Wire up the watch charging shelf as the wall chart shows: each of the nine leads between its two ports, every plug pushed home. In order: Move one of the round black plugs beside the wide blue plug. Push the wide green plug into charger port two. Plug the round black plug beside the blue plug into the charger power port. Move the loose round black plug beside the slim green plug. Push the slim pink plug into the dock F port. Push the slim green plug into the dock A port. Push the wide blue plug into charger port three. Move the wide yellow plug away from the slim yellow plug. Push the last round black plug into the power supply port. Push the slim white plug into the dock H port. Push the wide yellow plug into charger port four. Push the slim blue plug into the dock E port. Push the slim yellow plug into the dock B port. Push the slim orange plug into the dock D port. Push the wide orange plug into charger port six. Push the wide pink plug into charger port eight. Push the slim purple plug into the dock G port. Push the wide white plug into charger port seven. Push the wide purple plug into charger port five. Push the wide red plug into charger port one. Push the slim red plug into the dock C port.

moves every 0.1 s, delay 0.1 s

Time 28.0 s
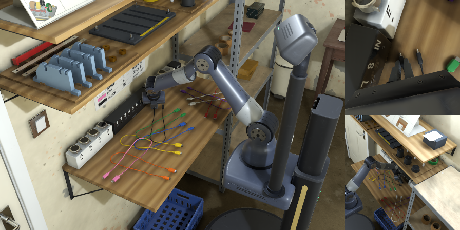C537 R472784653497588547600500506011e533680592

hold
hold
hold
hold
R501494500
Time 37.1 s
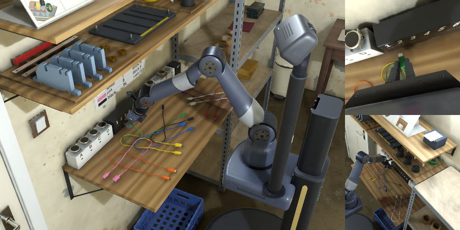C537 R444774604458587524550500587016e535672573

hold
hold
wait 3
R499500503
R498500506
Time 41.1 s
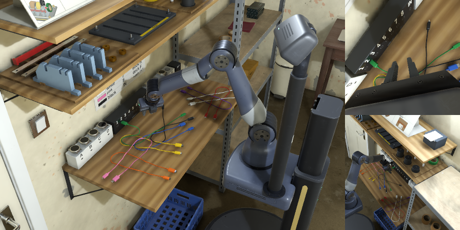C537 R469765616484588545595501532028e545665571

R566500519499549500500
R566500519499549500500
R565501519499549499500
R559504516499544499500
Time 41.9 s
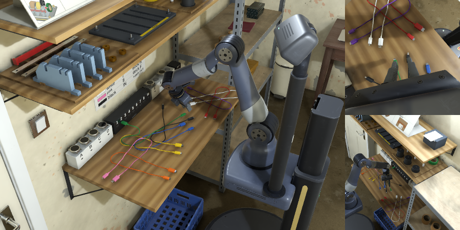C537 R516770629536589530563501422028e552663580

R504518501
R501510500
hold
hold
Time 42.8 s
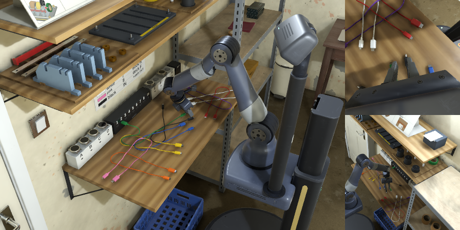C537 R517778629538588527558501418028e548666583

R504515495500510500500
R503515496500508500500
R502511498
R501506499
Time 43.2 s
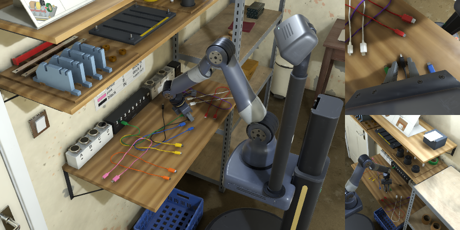C537 R518784627542588522547500412028e544669585

hold
R501503500500500500472
hold
hold
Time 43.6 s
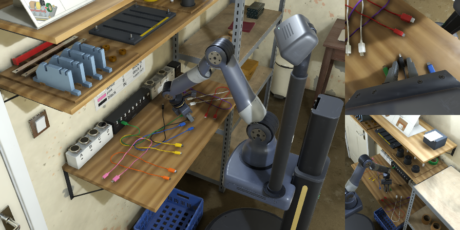C537 R519784627542588522547499412021e544669586

hold
R501503501
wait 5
R501497501
R501490501
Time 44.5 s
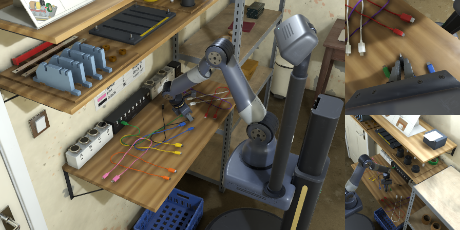C537 R519784627542588522547499412011e544670586

R499478502500497501500
R496472503500493500500
R491476507500485500500
R484485512500475500500
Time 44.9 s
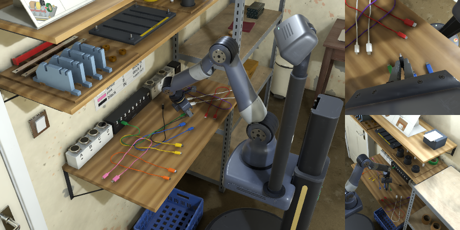C537 R518776628540588524551500414011e548666583

R477493517500466500500
R472498521500459500500
R470500522500456500500
R470500522501455500500
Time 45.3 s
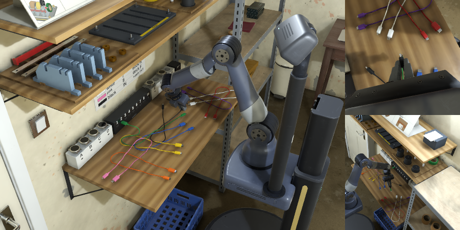C537 R508772635525588539585499447011e550665581

R470499522501454501500
R470499521500455501500
R472499521500457501500
R474500519500461500500
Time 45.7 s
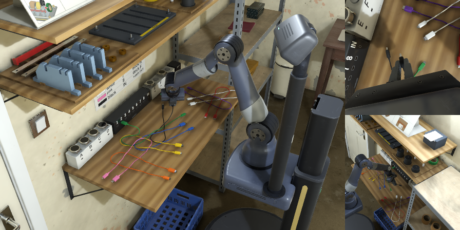C537 R495772644495588547599499513011e552664583

R476500518500464500500
R478500516500467501500
R479499515500468501500
R479501515500471501500
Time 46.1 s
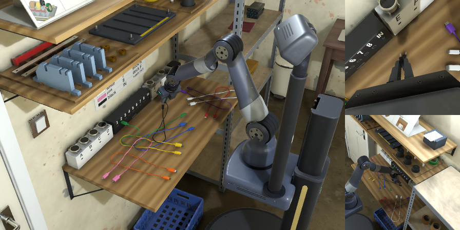C537 R484773652471588537579500562011e552666589

R478505515500475500500
R481507512500482500500
R486507508500490500500
R491503505
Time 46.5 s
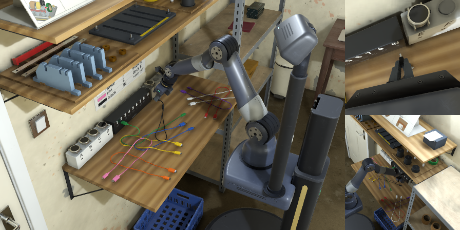C537 R475775658460588524552500585011e548672597

R495501503
R498499501
R499499501
hold
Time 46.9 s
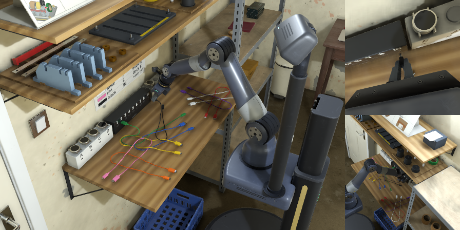C537 R472776660459588523550500587011e546674599

hold
hold
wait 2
R500499500
R499498500
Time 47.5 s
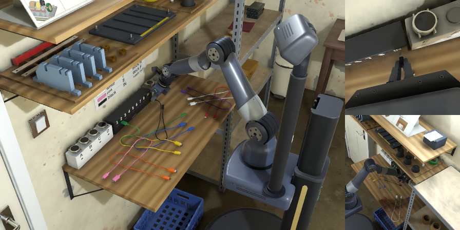C537 R472776660459588523550500587011e546674599

hold
R499499500
R497499502
R495499503
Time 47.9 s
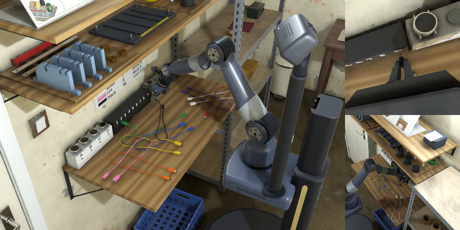C537 R471776660459588523550500587011e546674599

R494499504
R492499504
R491499505501499501500
R490499506
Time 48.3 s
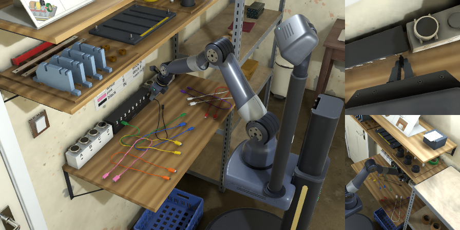C537 R469775661460589523550500587011e545676600

R491499505501500502500
R494499503
R498499501
R502499498
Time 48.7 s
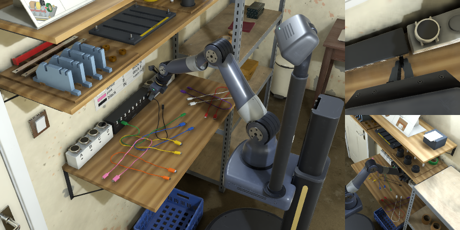C537 R468775662460589523549500587011e544677601

R503499498
R503499498
hold
hold
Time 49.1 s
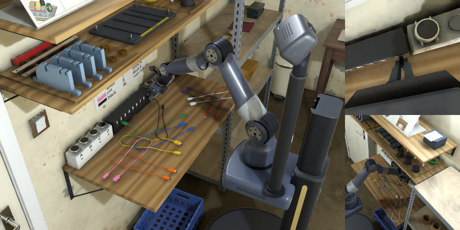C537 R468776662459588524549500587011e545676600

R503499498500500500510
R503499498500500500507
hold
hold
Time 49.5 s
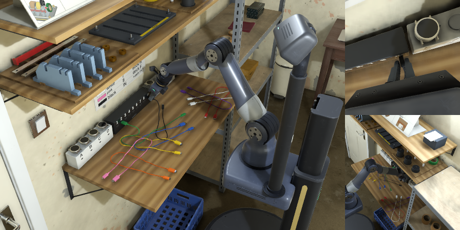C537 R469776661459588524549500587018e545675600

R501497499
R503492499
R506487497499503499500
R510483495499508498500
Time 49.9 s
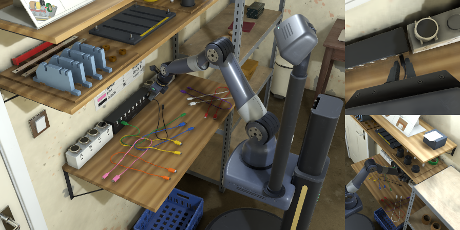C537 R469774661459588524549500587018e546675599

R513484494498516497500
R515491493496526496500
R517497493495534496500
R518499492494538496500
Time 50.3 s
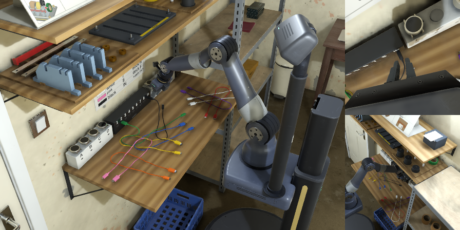C537 R474768659469590529569500573018e548671595

R518499493493539496500
R517500493493538497500
R514504494494532498500
R511509495495524499500
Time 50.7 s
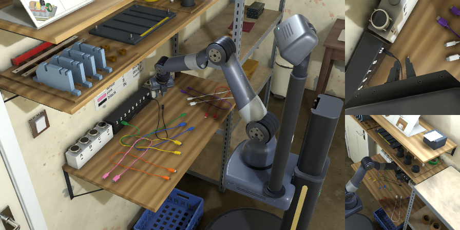C537 R481768656491595531597501525018e546671593

R507512497497514500500
R504510499499506500500
R502507500
hold
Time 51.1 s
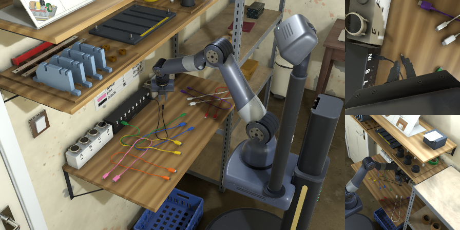C537 R484773654499596528600500501018e543673594

hold
R501499499
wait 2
R501504500
R501510500
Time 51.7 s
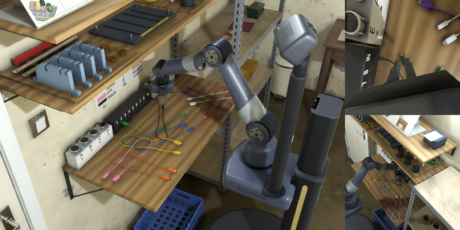C537 R484774654500596528600500501018e543673594

R500518500
R500523500
R501521500
R501513500500500500482
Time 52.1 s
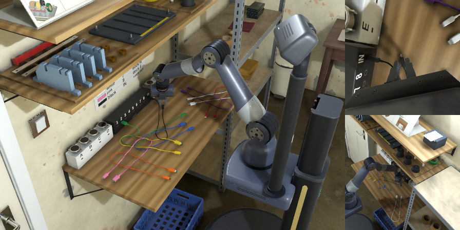C537 R484781654500596528600500501018e540676596

R500506499
hold
hold
hold
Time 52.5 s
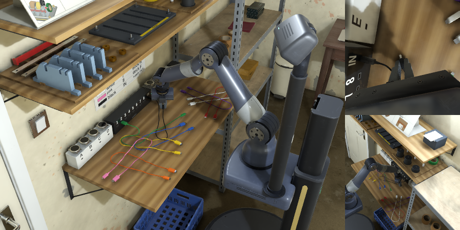C537 R484785654500596528600500501011e539678597

hold
R500495500
R501487500
R503476499500502500500
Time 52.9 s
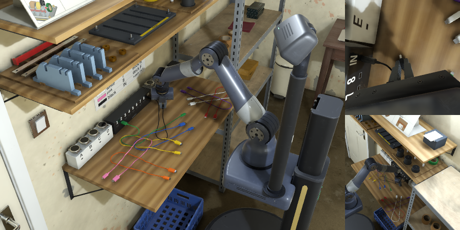C537 R484783654500596528600500501011e539678597

R507470497500505500500
R514474492500511500500
R523483488500517500500
R531492483500523500500
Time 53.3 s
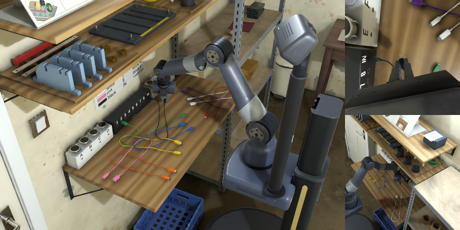C537 R488773652503596528599500489011e544672593

R537497481500527500500
R540499479500529500500
R540500479499530500500
R540500479499530500500
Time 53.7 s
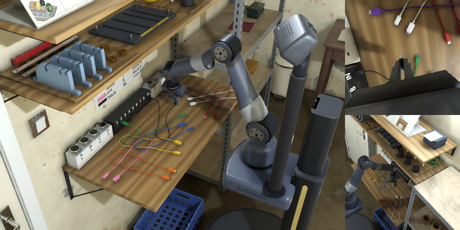C537 R503772643513596524587501451011e551667588

R538501480500529500500
R533506482500525500500
R527513485500520499500
R517521491500513499500
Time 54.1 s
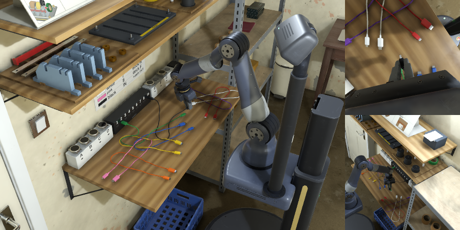C537 R518774635521596517561501421011e557662585

R509526496500507500500
R504522498
R501514499500500500510
R500506500500500500508
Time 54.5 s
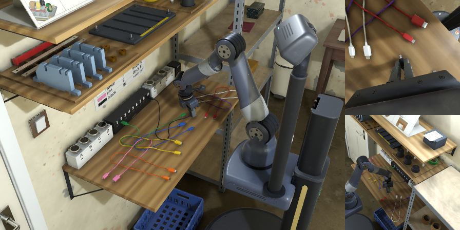C537 R522783633524596515553500415012e554665588

hold
hold
hold
hold
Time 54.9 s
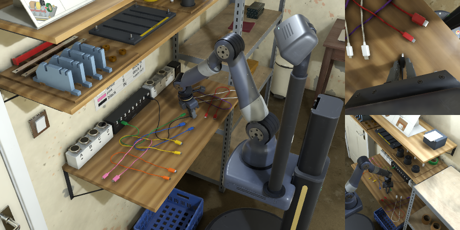C537 R522784633524596515553500415019e553665588

R501498500501500499500
R501495500502500496500
R501491500504500494509
R500488500506500492500
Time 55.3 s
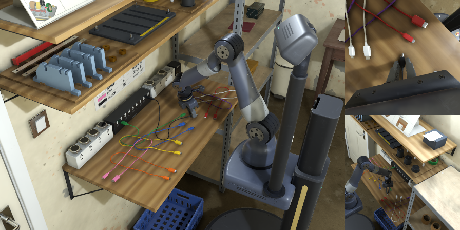C537 R522783633527595517553500415019e553665588

R500486500507500490500
R500489500505500492500
R501493500503500495500
R501496500
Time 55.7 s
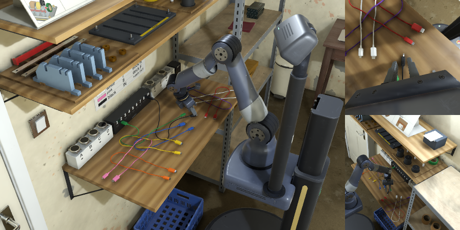C537 R522778633538589524553500415028e550666586

hold
hold
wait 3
R501501500500500499500
hold
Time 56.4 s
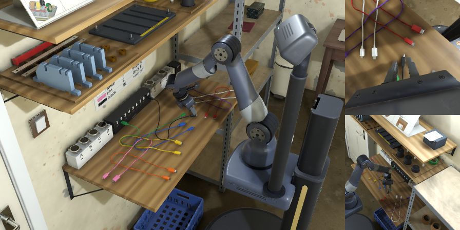C537 R522777633539589525553500415028e550666585

R501500500500500500500
hold
hold
R501494499
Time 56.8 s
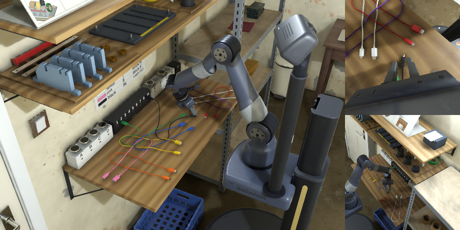C537 R522778633540588525553500415028e549666586

R500487499
R498477497500497500500
R495471494500493500500
R487476485500485500500
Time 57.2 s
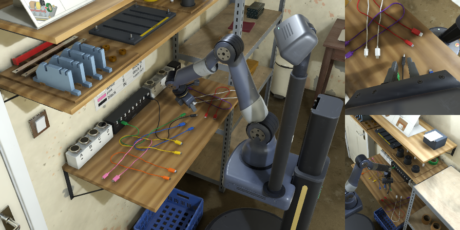C537 R521771632539588526556500417028e552664583

R478485475500476500500
R469493466500467500500
R462497460500460500500
R459500456500457500500
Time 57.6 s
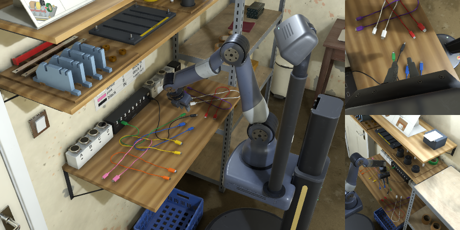C537 R510765621526588539584500446028e556660574

R459500455500456500500
R459500455499456500500
R459500457499457501500
R458500457499456501500
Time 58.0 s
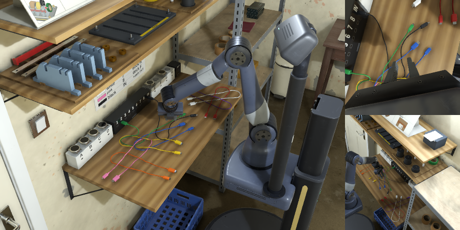C537 R492765601497588547600499508028e558658565

R458500456500455500500
R459500456500456500500
R458500456499456500500
R459499457499456500500
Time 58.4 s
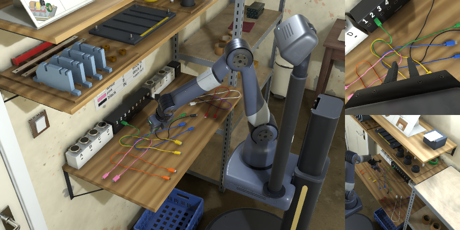C537 R473765582469588535574499568028e557658560

R458499456499455501500
R460499458499457501500
R461500460499459500500
R461499460499459500500
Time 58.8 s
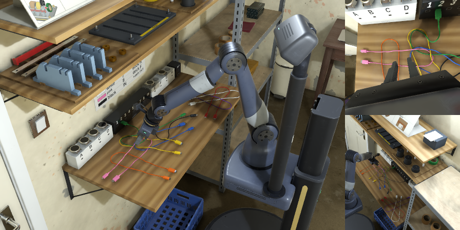C537 R456765563454588509518499598028e552661559

R460499458499458500500
R459499457499457501500
R459499457499456501500
R463503462499460500500
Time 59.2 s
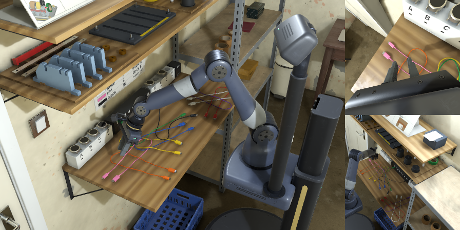C537 R438765545458589481458499591028e539668558

R469509469499467500500
R479517479498477501500
R489524489499488501500
R496523496499495500500
